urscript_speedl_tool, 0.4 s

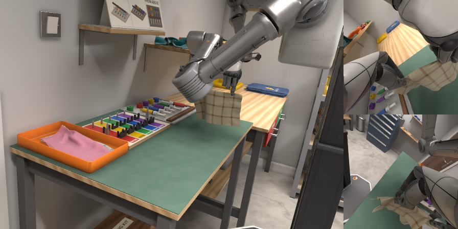R 291 253 1235, 1 100 0, -45 1 -89, 0, tips 15 31 134, 20 42 131, 7 49 68, -11 47 60. L 173 252 1314, 0 100 1, -46 1 -89, 0, tips 17 -40 135, 18 -54 135, 7 -48 68, -11 -46 60. Base. Camera 434, 3 29 96, 99 -11 0

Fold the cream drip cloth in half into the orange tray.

speedl(in_tool([-0.001, 0.073, -0.027, 0.00, 0.00, 0.00]), a=5) # right
rq_move(255) # right
set_thumb([0.000, 0.000, 0.000]) # right
set_index([0.000, 0.000, 0.000]) # right
set_middle([0.000, 0.000, 0.000]) # right
set_ring([0.000, 0.000, 0.000]) # right
speedl(in_tool([-0.001, 0.072, -0.024, 0.00, 0.00, 0.00]), a=5) # left
rq_move(254) # left
set_thumb([0.000, 0.000, 0.000]) # left
set_index([0.000, 0.000, 0.000]) # left
set_middle([0.000, 0.000, 0.000]) # left
set_ring([0.000, 0.000, 0.000]) # left
set_base([0.000, 0.000, 0.000])
